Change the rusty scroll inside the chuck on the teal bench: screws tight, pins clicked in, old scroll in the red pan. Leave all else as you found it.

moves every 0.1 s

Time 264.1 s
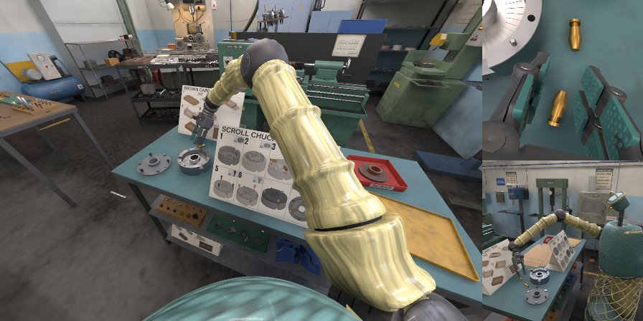C540 R438619443455583467441500580036e514518367 E480540

R497505503500504500494
R494510506500507500500
R495514505
R499513502
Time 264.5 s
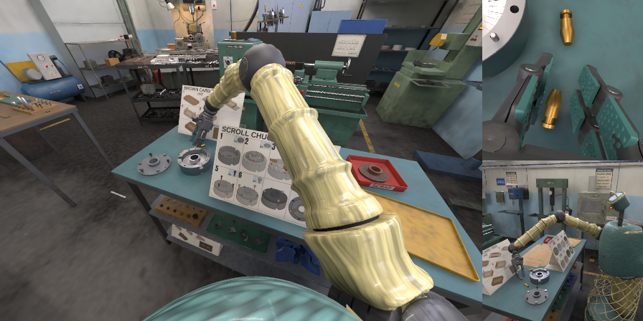C540 R436624444453583470446500584030e513520367 E480540

R500511499
R500508499
R500505500
hold
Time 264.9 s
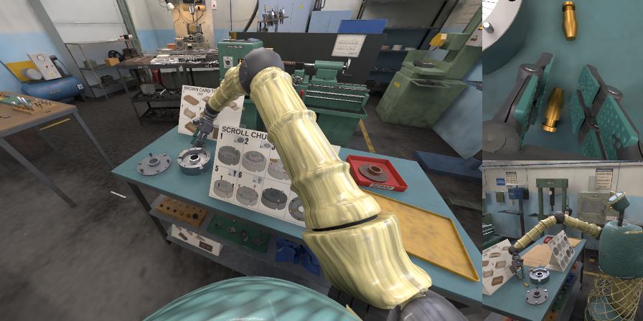C540 R436627444453583470446500584030e513522368 E480540

hold
R500499499500500500482
hold
hold
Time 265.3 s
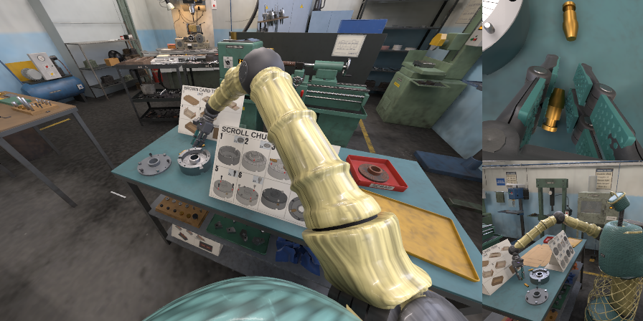C540 R436627444453583469446500584019e513522368 E480540

hold
hold
R500499500500500500492
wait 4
R500490500
R500479500
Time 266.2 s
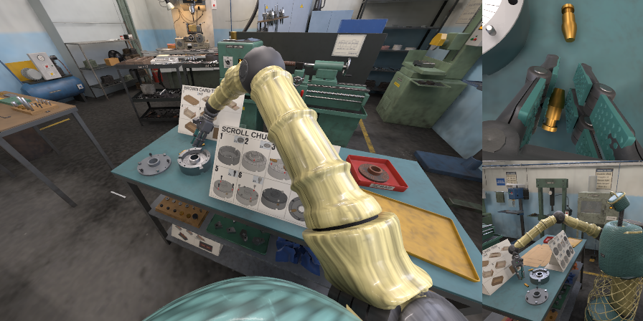C540 R436624444452583470446500584019e514522368 E480540

R500466499
R501461495500498499500
R504463483501490499500
R509470470501482498500
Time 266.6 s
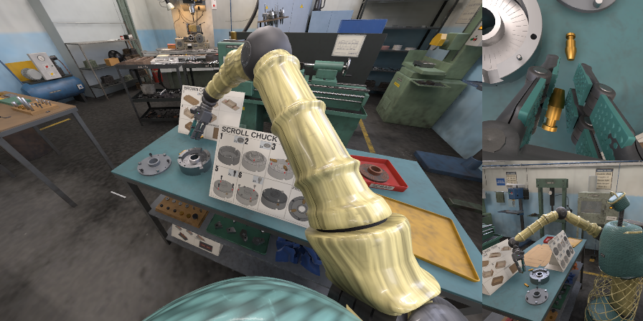C540 R438609440456583467438499579019e515513363 E480540

R512480460502477497500
R513489456502474497500
R513500455502474497500
R512508460502476498500
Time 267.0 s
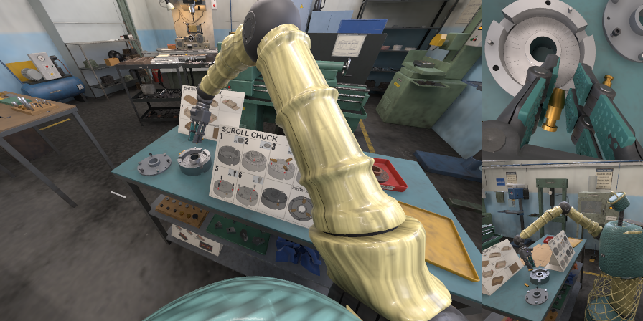C540 R443606424471586458417499555019e515502357 E480540

R508515472501483499500
R504517486500491499500
R502514495500496499500
hold
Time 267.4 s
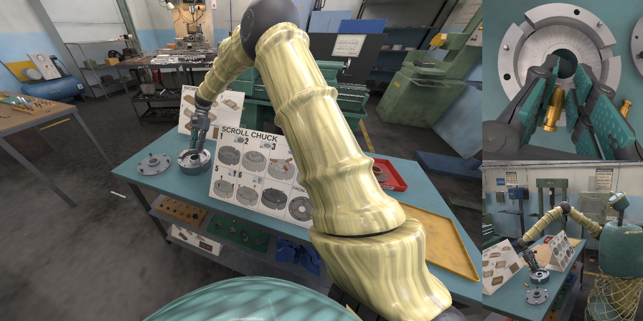C540 R445612416480587455409500541019e514501355 E480540

hold
hold
hold
hold
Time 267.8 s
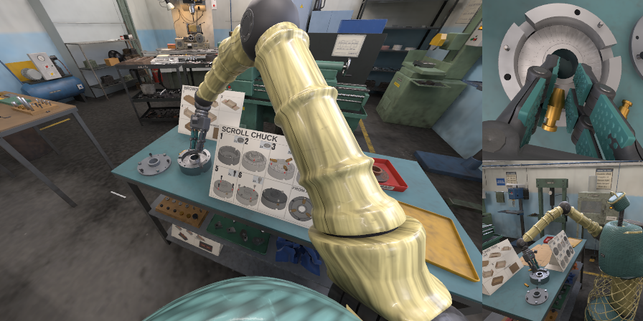C540 R445612416480587455409500541019e514501355 E480540

hold
hold
R500500500
hold
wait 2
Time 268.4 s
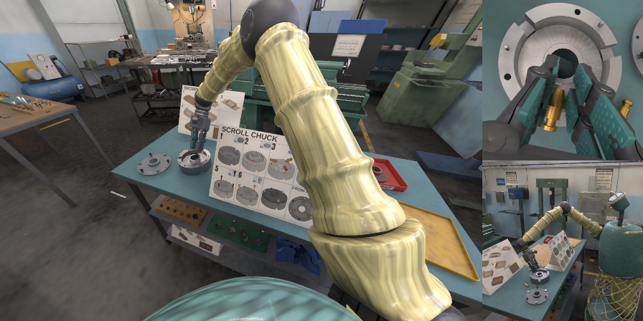C540 R445612416480587455409500541019e514501356 E480540

R501506499
R501512499
R500513500
R500510500500499500500
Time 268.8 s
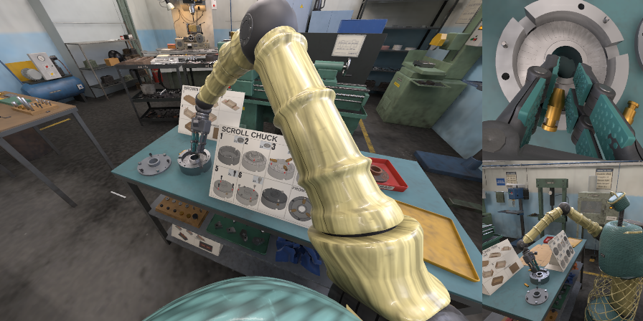C540 R445616416480587455409500541019e514503357 E480540

R500509499
R500508499
R500504500
hold
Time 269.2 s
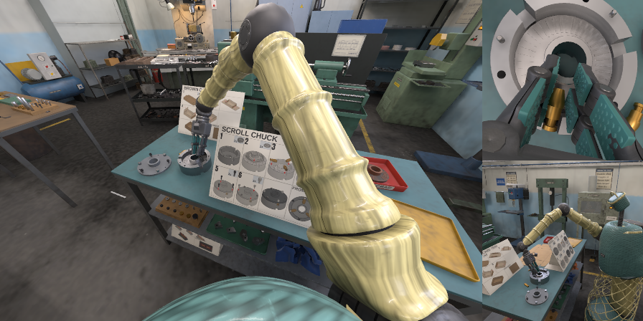C540 R445619416480587455408500540019e513504358 E480540

hold
hold
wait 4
R500499499500500500510
R500499499500500500509
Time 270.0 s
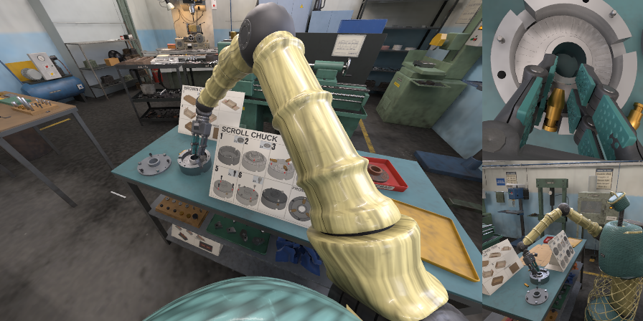C540 R445619416480587455408500540028e513504358 E480540

hold
hold
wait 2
R500490500
R500479500
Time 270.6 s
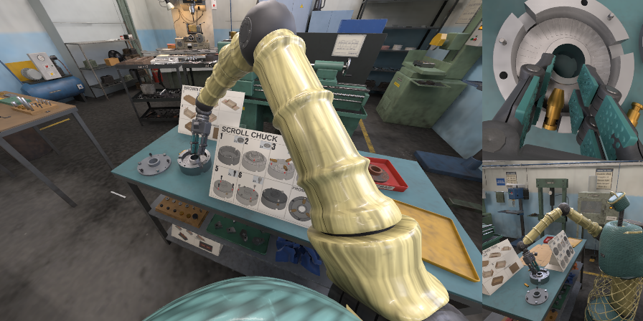C540 R445616416480587455408500540028e514503357 E480540

R504468502500497501500
R511466504499491501508
R525476510498480500500
R538492514497470500500
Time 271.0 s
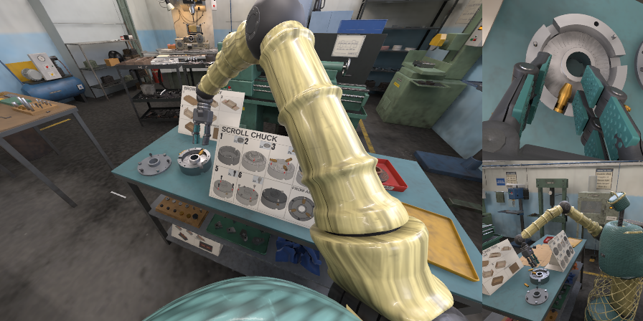C540 R453605419489586450402499520036e517500356 E480540

R544506517496465500500
R543513517496465500500
R537522513497469499500
R530528511497475498500
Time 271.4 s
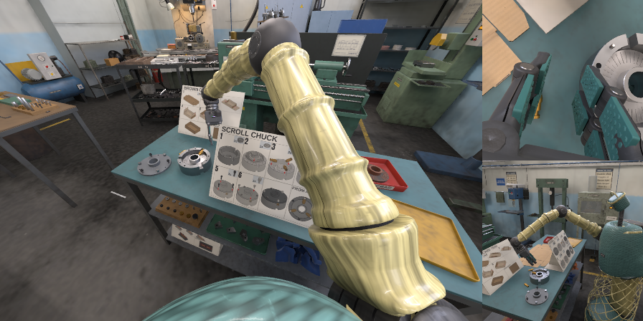C540 R470611425514584447404499473036e519509363 E480540

R519528507498484499500
R508524503500493499500
R503514500
R500505499500499500500
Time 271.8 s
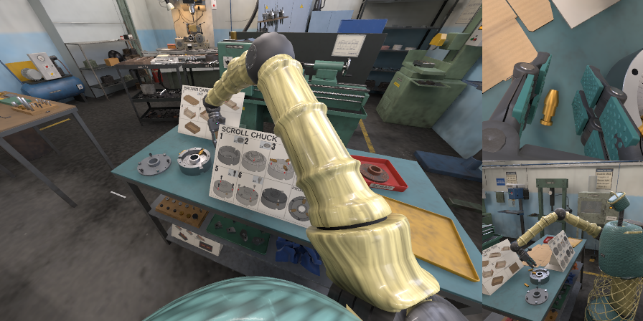C540 R474619427520583448407500464036e517515366 E480540

hold
hold
R501506501500499500494
R502512501
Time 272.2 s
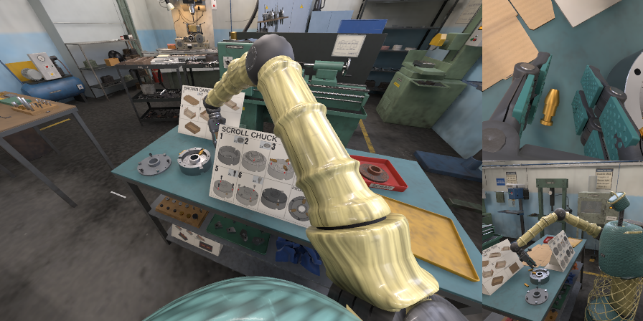C540 R474621427521583448407499463032e517516367 E480540

R502515501
R501513500
R500510500
R499507500
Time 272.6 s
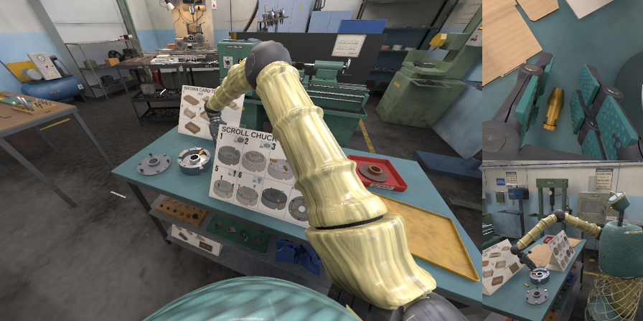C540 R475626427521583448407499462030e517519368 E480540

hold
R500501499
R500500499501500500482
hold
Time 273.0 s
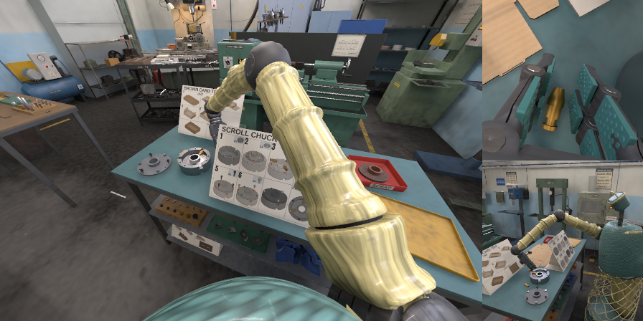C540 R475627427521583448407500462020e517519368 E480540

R500499500
hold
hold
R500499500500500500492
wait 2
R500488499
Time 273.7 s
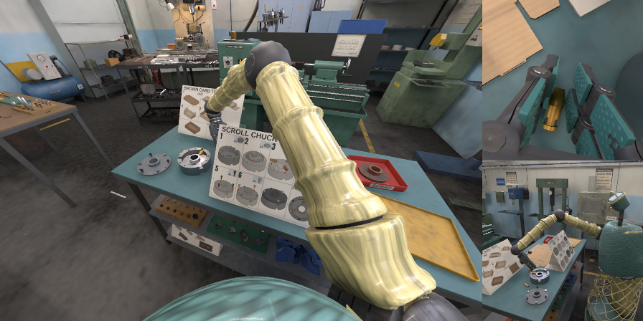C540 R475627427521583448407500462019e517519368 E480540

R500475499e505488496
R499460499500499500500e506482492
R495454497500495500500e501480489
R480459491501483500500e485480484
